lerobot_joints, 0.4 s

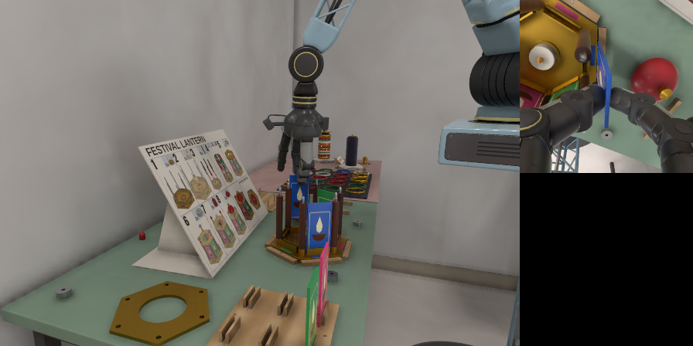R joints -53 28 -22 129 10 24 71, 488 256 163, 7 -8 -99, 69 -72 10, 0, tips 0 -12 175, 30 95 176, 0 10 177, -30 95 176. Torso joints 567. Camera 88 1027 357, 55 -81 -21, -82 -57 0
{"j1.pos": -53.0, "j2.pos": 27.7, "j3.pos": -21.8, "j4.pos": 128.8, "j5.pos": 9.8, "j6.pos": 24.5, "j7.pos": 70.8, "grip.pos": 0, "thumb_x.pos": 0.0, "thumb_y.pos": -11.6, "thumb_z.pos": 175.1, "index_x.pos": 30.3, "index_y.pos": 94.5, "index_z.pos": 176.3, "middle_x.pos": 0.0, "middle_y.pos": 9.9, "middle_z.pos": 177.1, "ring_x.pos": -30.3, "ring_y.pos": 94.5, "ring_z.pos": 176.5, "t1.pos": 567.3}

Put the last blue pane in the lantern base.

{"j1.pos": -53.5, "j2.pos": 28.0, "j3.pos": -21.6, "j4.pos": 129.1, "j5.pos": 10.1, "j6.pos": 23.9, "j7.pos": 71.2, "grip.pos": 0, "thumb_x.pos": 0.0, "thumb_y.pos": 0.0, "thumb_z.pos": 170.1, "index_x.pos": 30.3, "index_y.pos": 94.2, "index_z.pos": 176.5, "middle_x.pos": 0.0, "middle_y.pos": -8.6, "middle_z.pos": 168.1, "ring_x.pos": -30.3, "ring_y.pos": 94.1, "ring_z.pos": 175.8, "t1.pos": 567.3}
